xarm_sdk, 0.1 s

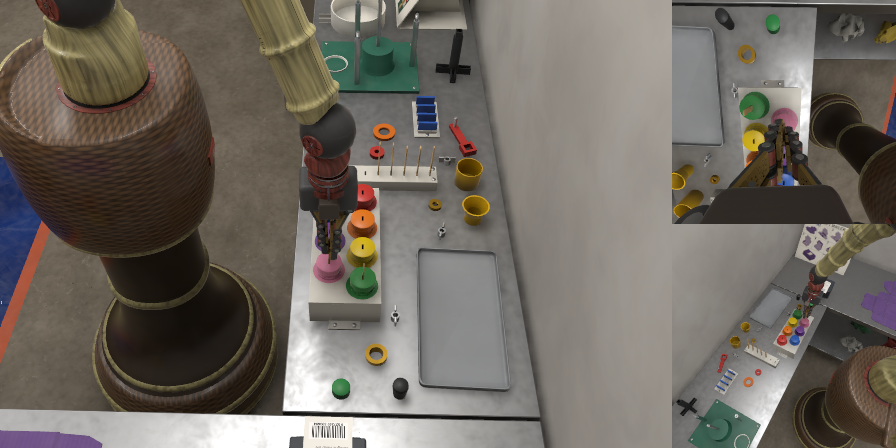R 449 -267 151, 0 1 -100, -100 -4 0, 1. Camera 474 -974 1093, -1 62 -78, 100 1 0
arm.set_servo_cartesian([449.4, -267.0, 151.3, 179.8, 0.3, -87.8])
arm.set_gripper_position(5)

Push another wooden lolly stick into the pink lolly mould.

arm.set_servo_cartesian([449.6, -266.9, 124.4, 180.3, 0.2, -87.8])
arm.set_gripper_position(0)
